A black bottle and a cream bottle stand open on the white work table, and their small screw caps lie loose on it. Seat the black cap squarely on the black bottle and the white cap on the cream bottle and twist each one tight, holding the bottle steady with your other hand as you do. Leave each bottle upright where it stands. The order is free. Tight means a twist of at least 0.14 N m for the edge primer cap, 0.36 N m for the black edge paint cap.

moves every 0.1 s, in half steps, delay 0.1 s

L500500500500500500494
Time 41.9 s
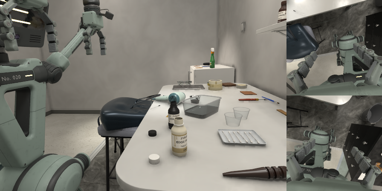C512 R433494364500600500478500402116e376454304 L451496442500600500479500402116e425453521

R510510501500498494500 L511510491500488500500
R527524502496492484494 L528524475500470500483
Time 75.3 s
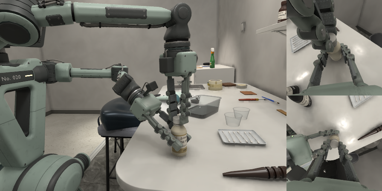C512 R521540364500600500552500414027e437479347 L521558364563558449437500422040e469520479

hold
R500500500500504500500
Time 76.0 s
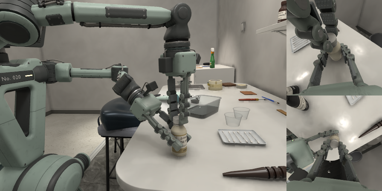C512 R521540364500600500547500411028e437479347 L521558364564558449437500422040e468520479

hold
hold
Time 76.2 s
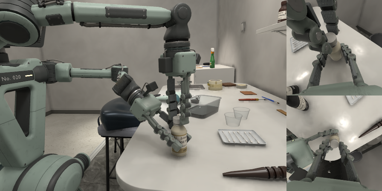C512 R521540364500600500546500411046e437479347 L521558364564558449438500422056e468520479

hold
R500494500 L494494505500500500511
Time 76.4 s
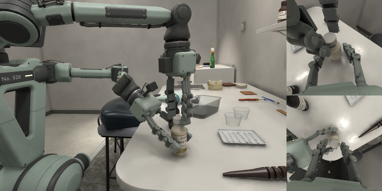C512 R521540364500600500546500411046e437479347 L521558364564558449438500422060e469520479

R500480500 L481482515
R494462498 L467466528500500500512
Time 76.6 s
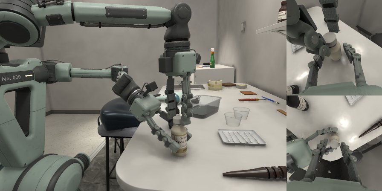C512 R521540364500600500546500411046e437479347 L520558364564558449438500422065e468520479

R479446494 L450452539
R460442486 L440444547500500500503e494468548
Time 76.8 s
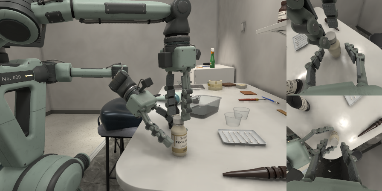C512 R520534363500600500546500411046e435475346 L515553368564558449438500422077e468517486

R443450481 L437444548e493464550
R435460478 L445454542
